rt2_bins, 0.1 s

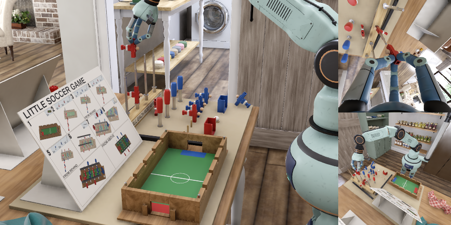R 669 -349 327, 42 0 -91, 91 -4 42, 8, tips 0 -8 146, 13 6 147, -12 5 146. Base. Camera 146 1052 661, 25 -89 -39, -96 -27 -2

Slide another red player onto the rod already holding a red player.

0 127 128 127 127 127 130 255 128 128 128 128 128 128 128 128 128 128 128 128
